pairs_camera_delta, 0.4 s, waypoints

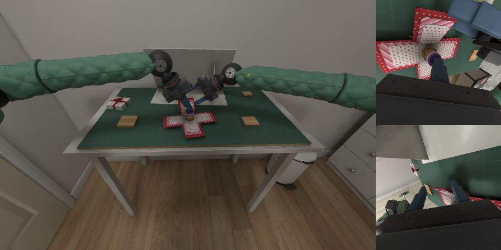R 13 -131 679, -81 38 45, 58 68 46, 60. L 7 -75 605, 50 66 56, 87 -40 -30, 0. Base. Head -1 39. Camera 415, 0 -77 -64

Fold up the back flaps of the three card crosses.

R: position x=+5 y=+11 z=-43 rotation rx=+0.0 ry=-7.2 rz=-5.4 grip=-1 | L: position x=+0 y=+1 z=+1 rotation rx=+0.0 ry=+0.0 rz=+0.1 grip=+1 | base forward=+0 left=+0 turn_left=+0.0
